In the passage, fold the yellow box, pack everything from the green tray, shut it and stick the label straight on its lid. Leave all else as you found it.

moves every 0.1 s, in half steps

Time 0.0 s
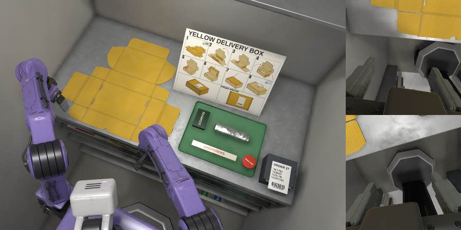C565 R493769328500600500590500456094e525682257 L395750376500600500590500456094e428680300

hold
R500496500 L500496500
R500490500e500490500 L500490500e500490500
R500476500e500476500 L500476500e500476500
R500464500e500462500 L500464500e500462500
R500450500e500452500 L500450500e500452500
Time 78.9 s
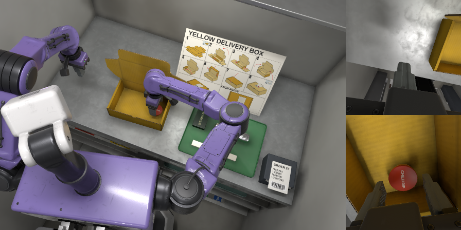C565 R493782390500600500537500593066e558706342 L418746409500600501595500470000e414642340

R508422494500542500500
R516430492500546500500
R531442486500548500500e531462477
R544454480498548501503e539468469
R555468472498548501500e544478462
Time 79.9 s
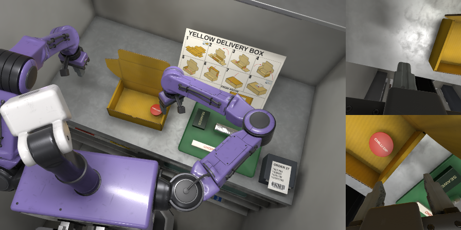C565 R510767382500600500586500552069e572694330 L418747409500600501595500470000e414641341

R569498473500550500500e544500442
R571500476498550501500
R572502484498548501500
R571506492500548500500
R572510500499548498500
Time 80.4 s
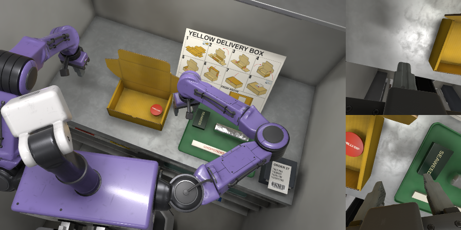C565 R524768378500600500598500520069e580694319 L418746409500600501595500470000e413642340

R571512507499548498500
R571514511500548500500
R568520515500548500500
R564528515500548500500e510514480
R557540513500548500500
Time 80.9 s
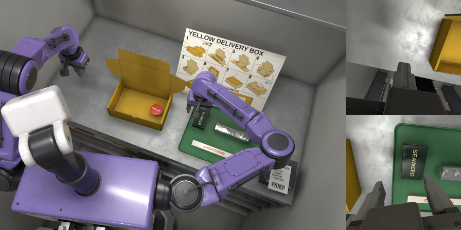C565 R538772381500600500599500487069e583695313 L418746409500600502595500470000e414642340

R546556510500546500500
R535566508499542498500
R522554505499530498500
hold
hold
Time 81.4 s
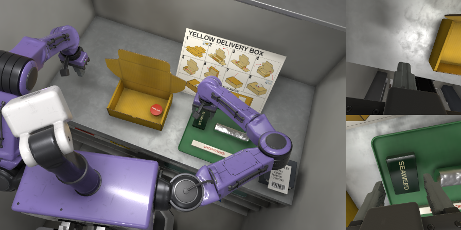C565 R544781382500600499594500465069e582698313 L418746409500600502595500470000e413642340

hold
hold
R498520496
R497540495501500502500
R497558495
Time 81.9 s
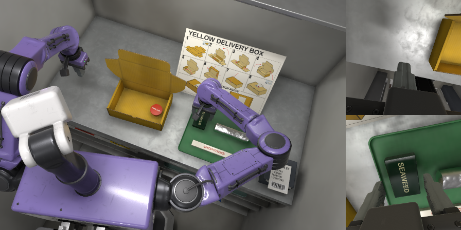C565 R544784382500600500594500465069e582699314 L418746409500600502595500470000e413642340

R497562495
R498554496e496522506
R499540498
R500522500502500499500
hold
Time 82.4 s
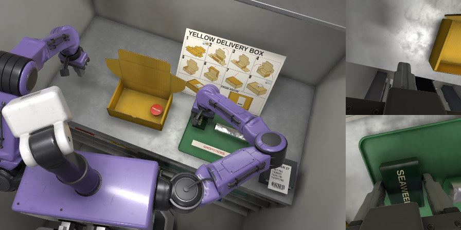C565 R543794381500600500594500465069e581702316 L418746409500600502595500470000e413642340

R500504500
R500502500500500500483
hold
hold
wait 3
R500460500500496500500
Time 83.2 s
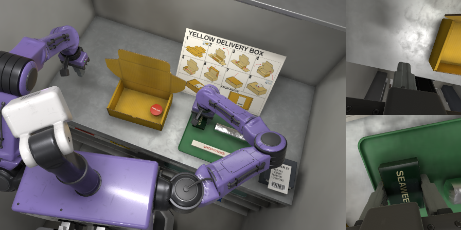C565 R543794381500600500594500465057e581702316 L418746409500600502595500470000e413642340

R500424500500490500500
R499404498500476500500
R497406497500466500500
R489416496500456500500
R480422494499452498500e506486489
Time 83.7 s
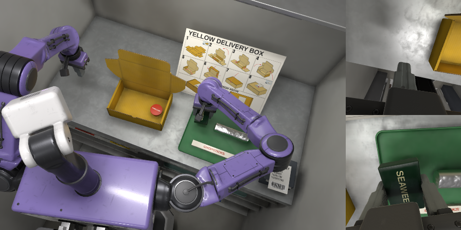C565 R543779381500600501598500480057e583697312 L418746409500600502595500470000e413642340

R465436490499452498500e501488497
R450450483497452499500e499490503
R437468478498452501500
R428480478500450500500
R425490480500450500500
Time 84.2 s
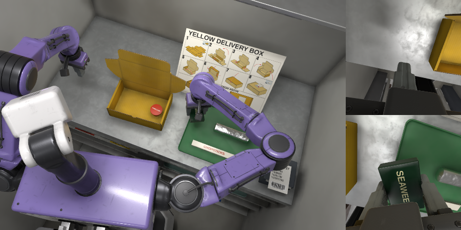C565 R533769378500600500599500514057e583695313 L418746409500600501595500470000e413642340

R422494483500450500500
R421498490500452500500
R419498496500452500500e473502547
R420500504500452500500
R421500510500450500500
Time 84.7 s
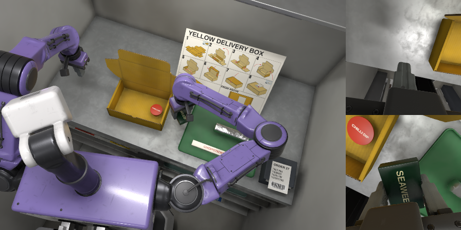C565 R518768376501600500589499546057e578694321 L418746409500600502595500470000e414642340

R422500516500450500500
R421502521500452500500
R422500523501452502500e450510558
R421500525501452502500e452514553
R422500523501450502500
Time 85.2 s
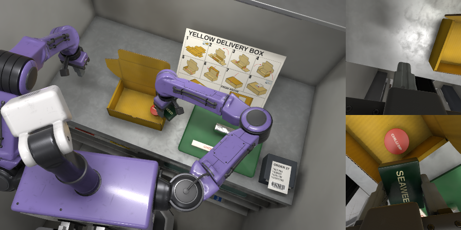C565 R502768380500600500569500573057e569695333 L418746409500600502595500470000e414642340

R422502523500450500500
R422502523500452500500
R420502523500452500500
R415502526501456502500e436516547
R410504528501462502500e427516547
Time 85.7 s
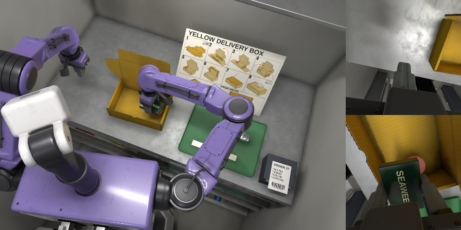C565 R487769385500600500541500591057e557697343 L418746409500600502595500470000e414642340

R400518531501474502500e415522546
R398530532e406524545
R422528523e428522531 Le500500500
R455518512e457514517
Re486510504
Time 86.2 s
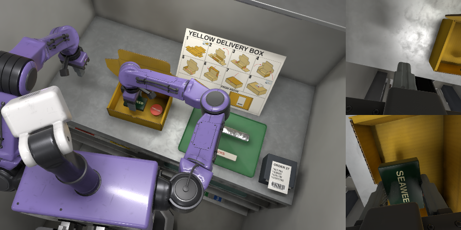C565 R470773390500600500530500595057e542701351 L417746409500600502595500470000e414642340

hold
hold
R500502500
hold
R498504501
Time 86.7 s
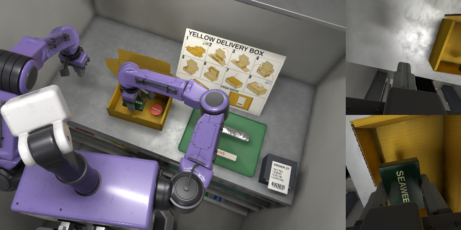C565 R469773390500600500530500595057e542702351 L418746409500600501595500470000e414641340

R500524500
R500546500
R500566500
R500574500
R500576500e490546498
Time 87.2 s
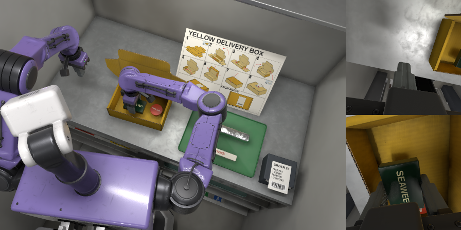C565 R469782390500600500530500595057e540706351 L418746409500600502595500470000e414641340

R500574500
R502562499
R500544500502500499510
R500526500
hold
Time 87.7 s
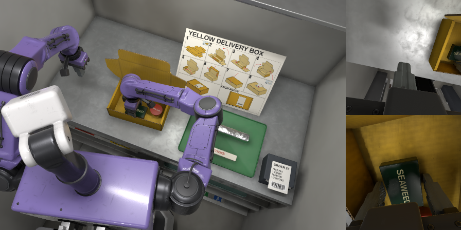C565 R469793390500600500530500595067e538712350 L418746409500600502595500470000e414642340

hold
hold
hold
R500458500
R502416499e518460501
R504382498
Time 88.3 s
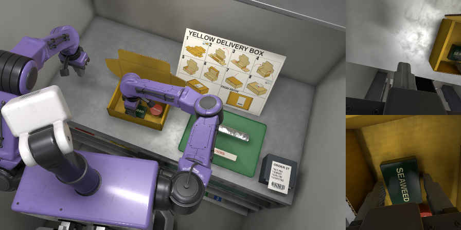C565 R469789391500600501530499595067e539709351 L418746409500600501595500470000e414642340

R513374494
R542390487e551438486
R572414480e576452469
R602446473498502501500e595472454
R619470467498502501483e600482441
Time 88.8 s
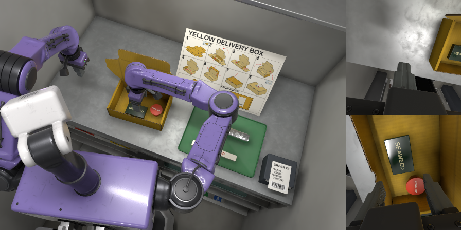C565 R478769388500600501530499595067e551699347 L417746409500600501595500470000e413642340

R629486465497502499500e606488429
R633492463499502498500e599492424
R633496463e596500416
R632498461499502498500e589500406
R631500459497502499500e583504402
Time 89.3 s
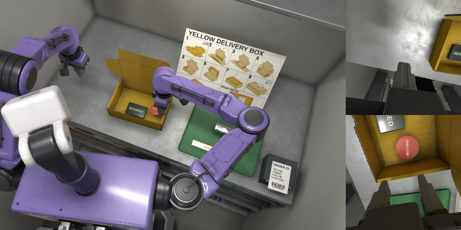C565 R504767381500600501532499595050e570697331 L418746409500600501595500470000e414642340

R630502453e579504393
R625504442497502499500e572506388
R619508432
R612510422499504498500
R606512414
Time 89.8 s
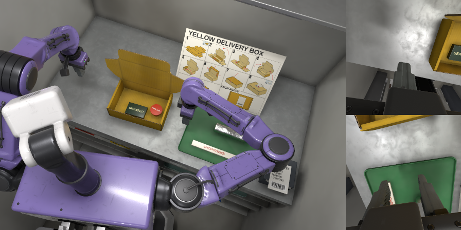C565 R528768370500600501533500594050e584698309 L418746409500600501595500470000e413642340

R604514410
R603516408
R601520409500502500500
R598530411
R582556425
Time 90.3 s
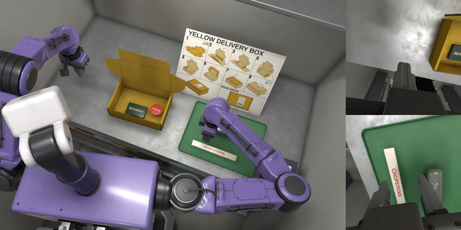C565 R546770355500600501534499594050e589700281 L418746409500600501595500470000e413642340

R561578441497502499500
R536568464
R520542482
hold
hold
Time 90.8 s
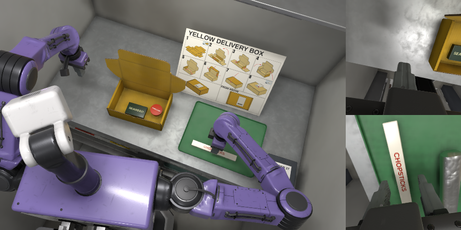C565 R556782345500600500535500594050e589701272 L418746409500600501595500470000e414642340

hold
hold
R498520496500502500500
R495540494
R495556494500502500500
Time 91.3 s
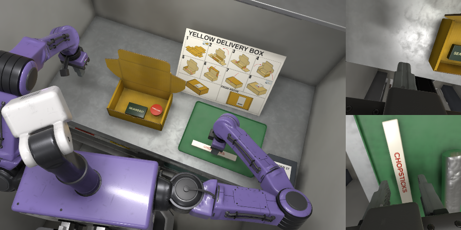C565 R556784345500600500536500593050e589701273 L418746409500600502595500470000e414642340

R496560495
R498552496
R499540498
R499524498
hold
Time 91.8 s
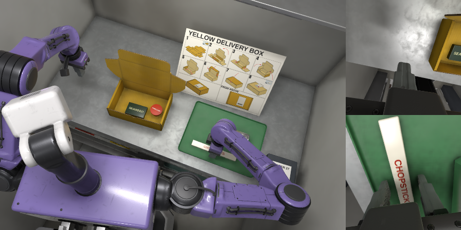C565 R556794344500600500536500593050e589702277 L418746409500600502595500470000e414642340

hold
R500500500500500500469
hold
hold
hold
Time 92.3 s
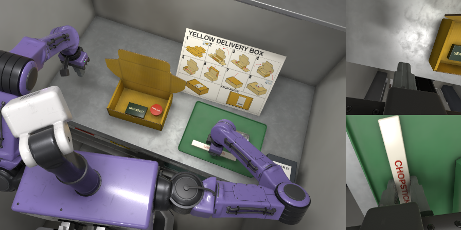C565 R556794344500600500536500593025e589702277 L418746409500600502595500470000e414642340

hold
hold
R500454500
R498410501
R492374506
R477368513500498500500
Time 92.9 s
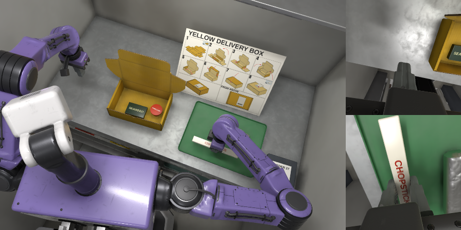C565 R555781345500600501536499593025e589701272 L418746409500600501595500469000e414642340

R448394535
R420426557500496500500
R398458575
R386478583500496500500e493492653 Le501500502
R381488586500496500500
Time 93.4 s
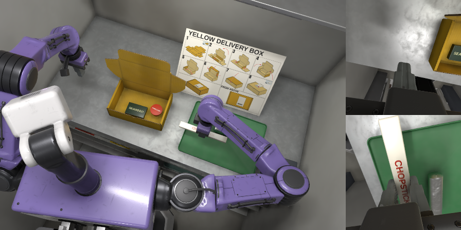C565 R539769357501600500534500594025e589699288 L418746409500600502595500470000e414642340

R376494584
R372496581501496502500
R370498575e440496647
R365500565501496502500e430498636
R360502555e420500627
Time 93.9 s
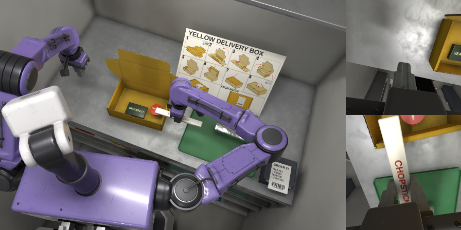C565 R514768372501600500532500595025e580698319 L418746409500600502595500470000e414642340

R358502550501496502500e411500618
R356502546e403500611
R355504545e394504600
R357506544503498501500e389508589
R363520541e385514580
